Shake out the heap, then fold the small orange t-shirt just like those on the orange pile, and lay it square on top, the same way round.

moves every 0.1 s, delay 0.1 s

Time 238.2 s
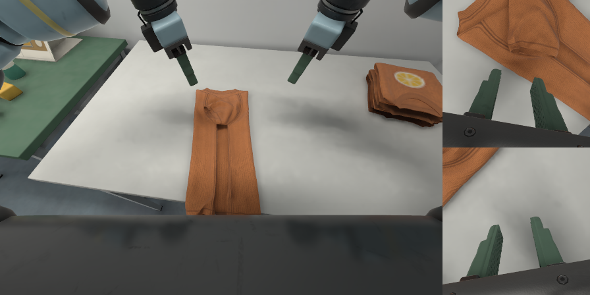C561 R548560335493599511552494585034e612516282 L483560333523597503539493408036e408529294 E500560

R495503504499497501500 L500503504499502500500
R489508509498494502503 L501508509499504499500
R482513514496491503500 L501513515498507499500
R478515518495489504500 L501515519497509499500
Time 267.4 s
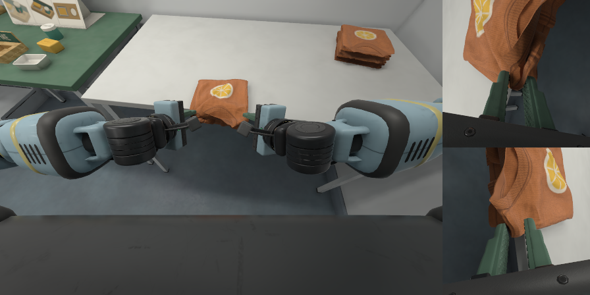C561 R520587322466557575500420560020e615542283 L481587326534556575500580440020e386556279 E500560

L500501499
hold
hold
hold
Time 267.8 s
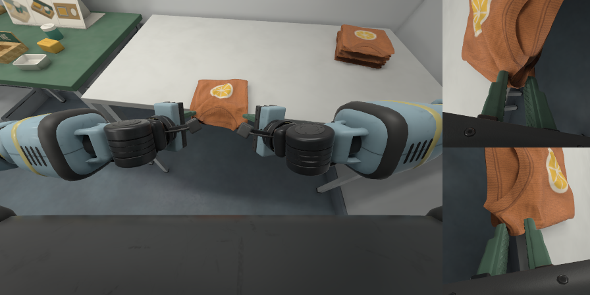C561 R520587322466557575500420560020e615543283 L481587325534556575500580440020e386557278 E500560

hold
hold
hold
B496503497
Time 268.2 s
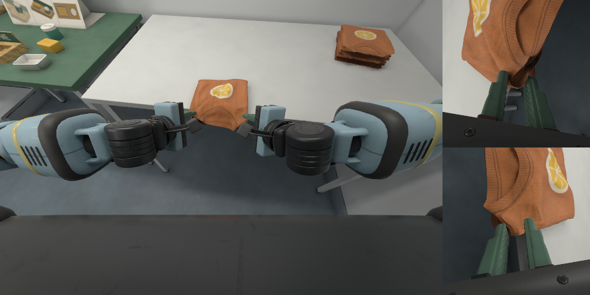C561 R520587322466557575500420560020e615543283 L481587325534556575500580440020e386557278 E500560

B486510489
B473518480
B464524474
B463526473
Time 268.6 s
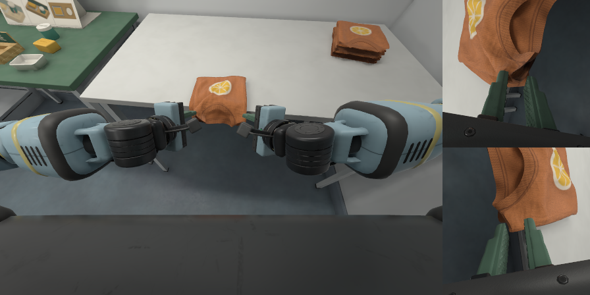C561 R520587322465557575500421561020e615542282 L481587325534557575500580440020e385557278 E500560

B469522477
B481514486
hold
hold
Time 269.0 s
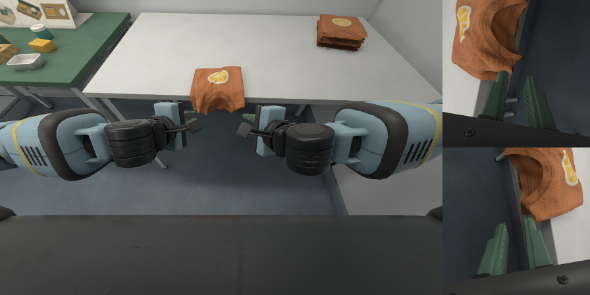C561 R520587322466556575500420560020e616543284 L481587325534556575500580440020e386557279 E500560

hold
hold
hold
hold
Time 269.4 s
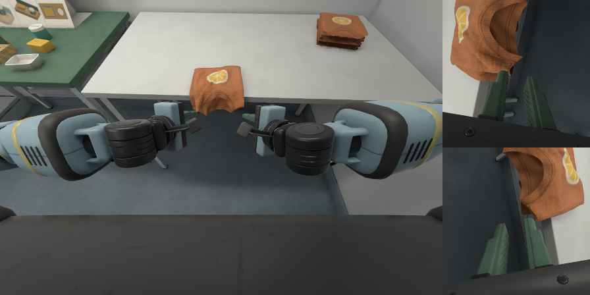C561 R520587322466557575500420560020e615543283 L481587325534556575500580440020e386557278 E500560

hold
hold
hold
hold
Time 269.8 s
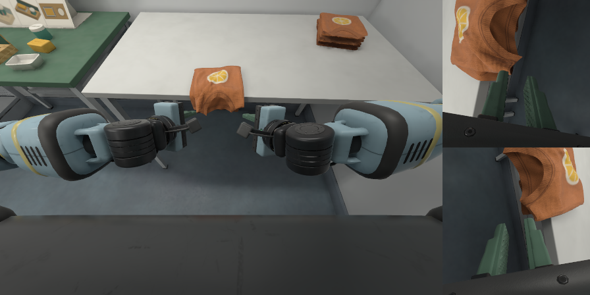C561 R520587322466557575500420560020e615543283 L481587325534556575500580440020e386557278 E500560

hold
hold
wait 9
R500499500 L500499500
Re500501501 Le500501501
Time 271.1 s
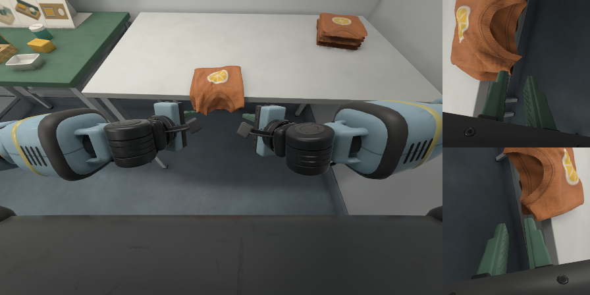C561 R520587322466557575500420560020e615543283 L481587325534556575500580440020e386557278 E500560

Re501503501 Le500504502
Re501505502 Le500506504
R500499500e501505503 L500498500e500506505
Re501506503 Le500507505
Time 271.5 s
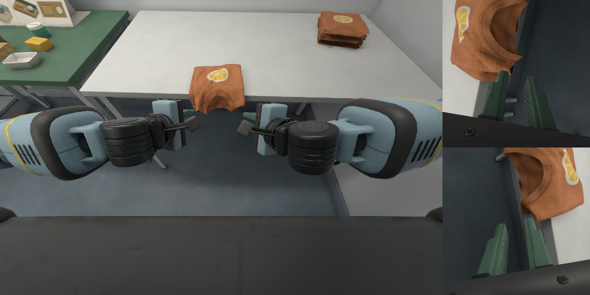C561 R520584321466557575500420560020e615541283 L481584324534556575500580440020e386555279 E500560

R500498500e501507503 Le500508506
Re501508504 Le501510507
Re501508504 Le501510508
R500499500e500508504 Le501509508
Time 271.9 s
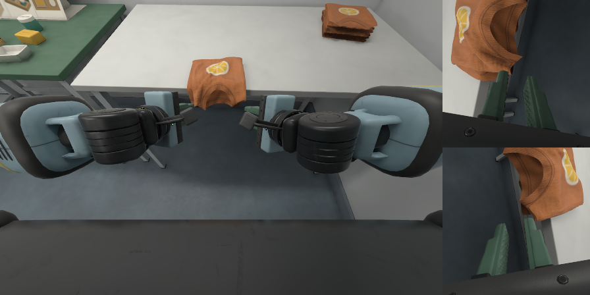C561 R520576319466557575500420561020e616536282 L481576322534556575500580440020e386551279 E500560

Re500509504 Le501510508
R500500500e500509504 Le502510508
Re500508504 Le502509508
Re500507503 Le502508507
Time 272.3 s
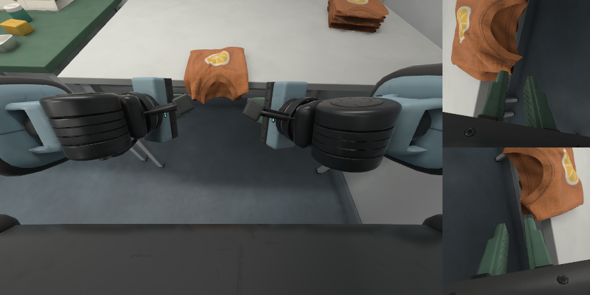C561 R520566316466557575500420560020e616530281 L481566319534556575500580440020e386546279 E500560

R500500500e500506503 L500500500e501506506
R500501500e500504502 Le500505504
Re499504502 L501501500
hold
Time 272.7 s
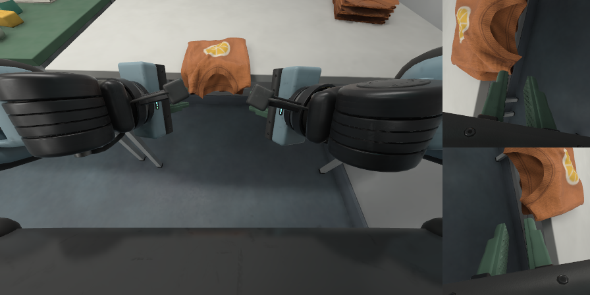C561 R520559313466557575500420561020e616526279 L481559316534556575500580440020e387542279 E500560

L500501500
hold
hold
hold
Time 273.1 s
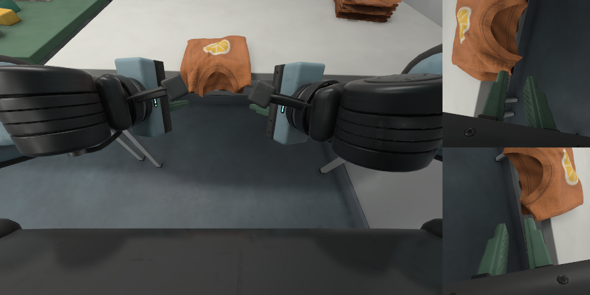C561 R520558313466557575500420560020e616525279 L481558316534556575500580440020e387541279 E500560

R499501501500500500518 L500501501500500500518
R496504503502500500500 L500505503502501499500
R493508506504500500529 L500509505503502499527
R491510508504500500500 L500510506504502500500
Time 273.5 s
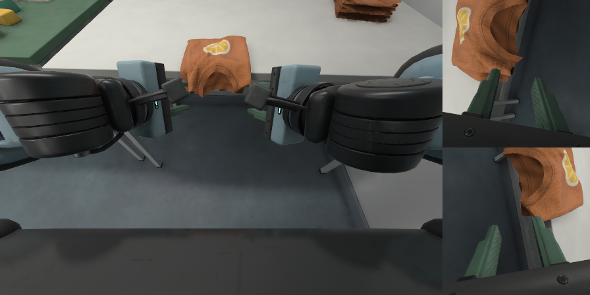C561 R519559314466555576500419559045e615526280 L481559317535555576500581442045e387542279 E500560

R492509509505501501522 L500509507505501500522
R494508510505501501500 L501508509505502499500
R494507511505500500522 L501507510504502499522
R495506512505500500500 L500506511504502499500
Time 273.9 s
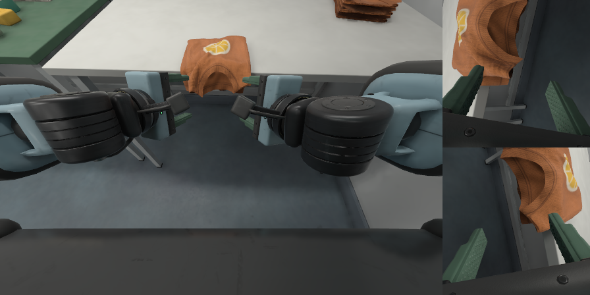C561 R516563318466549580501415553081e611530283 L481563320538549578499585447081e385546277 E500560

R496506512504500501522 L500505511505502499522
R497504513504501501500 L500504512505502499500
R497503514505501500500e495503503 L501504512504502500500
R498502515504500500500 L501503513503501500500
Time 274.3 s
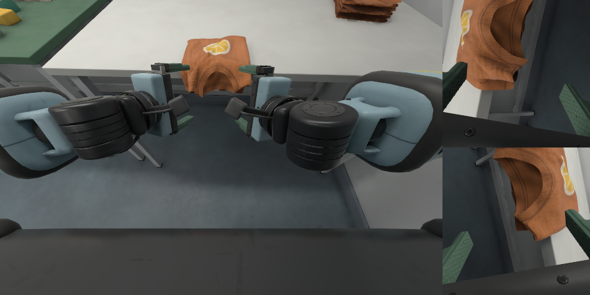C561 R514565324466544583502412547110e609534285 L481565325541543580499588453110e383550275 E500560

R499502516503500500500 L501503515503500500500
R501502517502500500500 L501502517503500500500e503500502
R501502518502500500500 L501501519502500500500
R502501520502500500500 L500500521502500499500
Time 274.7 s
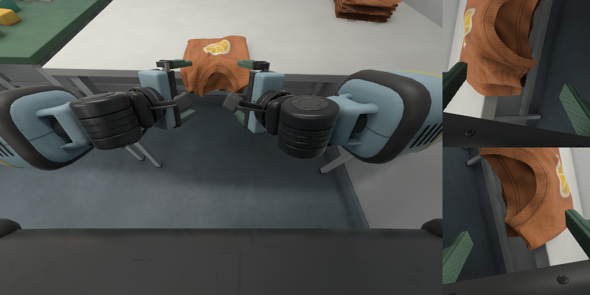C561 R514566331466540585502410543110e609535285 L482566332541540582498590457110e384551275 E500560

R502501520502500500500 L500501520502500499500
R502499513 L500500512
L501500504
hold
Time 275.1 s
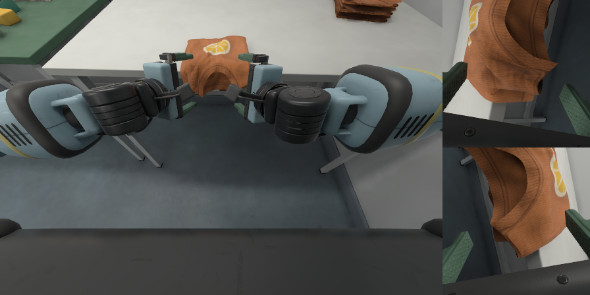C561 R515566338466538586502409541110e609536285 L482566339541538583499591459110e385551276 E500560

hold
R499501508 L499501508
R499502516e497498502 L499502516
R500503519e499497501 L500502519
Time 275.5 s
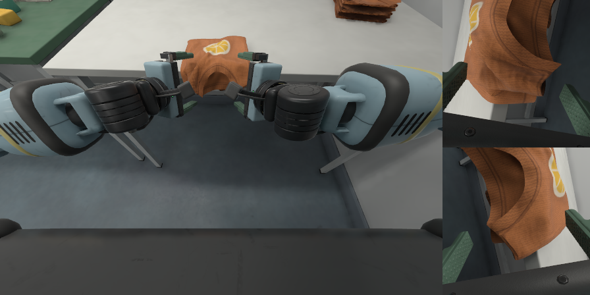C561 R514566340466538586502409541110e609536285 L482566341541538583499591459110e385551276 E500560

R501502518 L500502518
R501502518 L500502518
R500503518 L500503518
R500502515 L501502515
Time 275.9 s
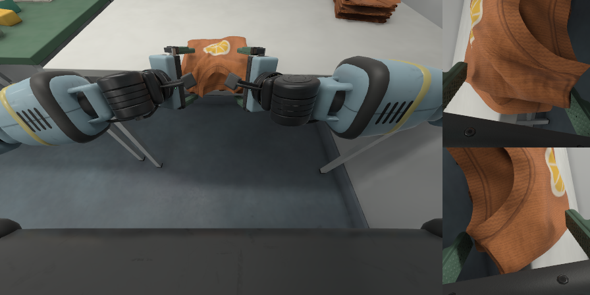C561 R515568348466538586502409541110e608536285 L482568350541538583499591459110e387552278 E500560

R500501511 L501501511
R501500506 L500500506e501496502
R500499502 L500498502
R500496499 L500496498
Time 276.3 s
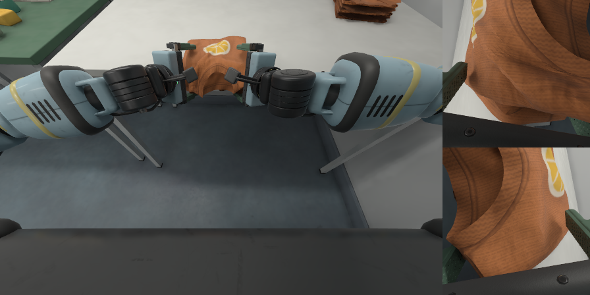C561 R515568352466538586502409541110e607537286 L482568354541538583499591459110e389551279 E500560

R500494496 L500495496
R500493493 L499492494
R500491492e502492499 L499491492
R500490491e502491499 L499490490
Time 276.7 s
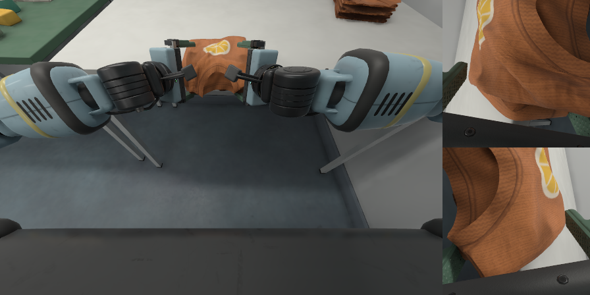C561 R515565350466538586502409541110e608536286 L482565352541538583499591459110e388550279 E500560

R500491490e501493499 L500490490
R499491490 L500491491
R499492491500500500490 L500492492500500500490
R500494493 L500494492
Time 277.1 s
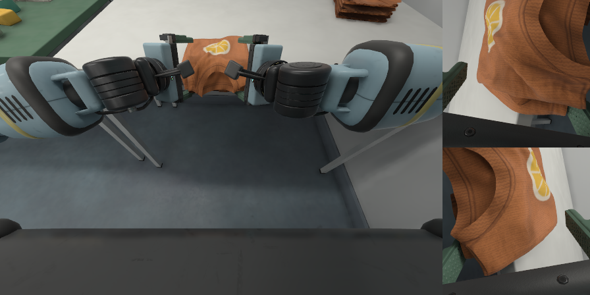C561 R514561346466538586502409541109e608532285 L482561347541538583499591459110e387547279 E500560

R500495494500500500488 L500495493500500500484
R500495494 L500496494
R500495495500500500490 L499496495500500500490
R500497496 L499497497
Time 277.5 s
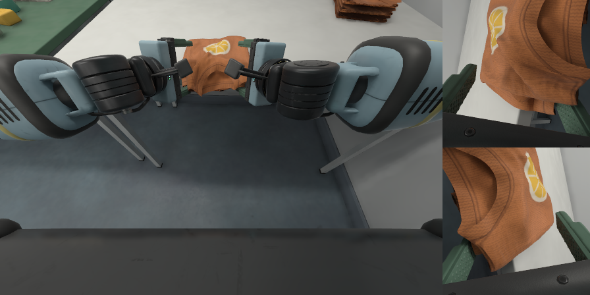C561 R514559343466538586502409541083e609531285 L482559344541538583499591459083e386546278 E500560

R500498497 L500498498
hold
R500500500
R500501500500500500485 L500500500500500500485
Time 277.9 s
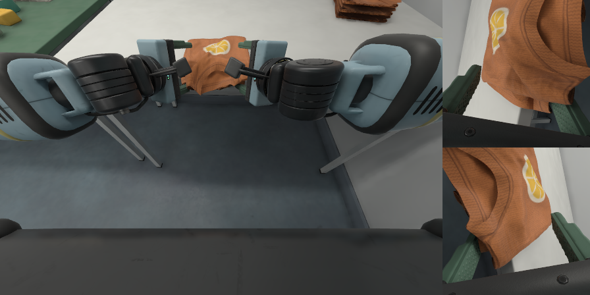C561 R514558342466538586502409541080e609530285 L482558344541538583499591459080e386546278 E500560

hold
R500500501
R500500501
R500500501500500500485 L500500501500500500485
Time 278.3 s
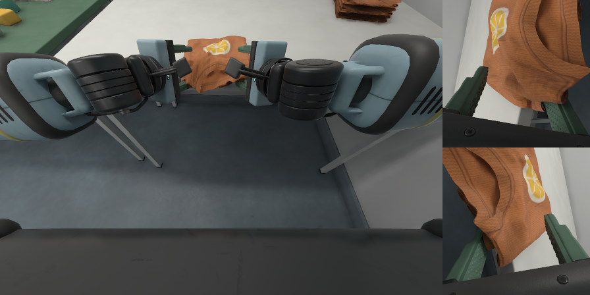C561 R514558342466538586502409541065e609530285 L482558344541538583499591459065e386546278 E500560

R500501501 L500500502
R500501502 L500500503
R500500502
hold
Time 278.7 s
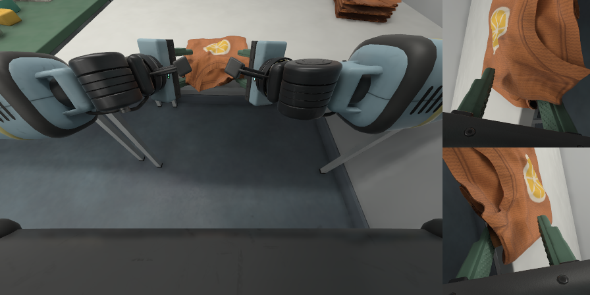C561 R514558343466538586502409541050e609531285 L482558344541538583499591459050e386546278 E500560

hold
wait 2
R500500497 L501500499
R501499495 L502499498
R502499494 L502499497
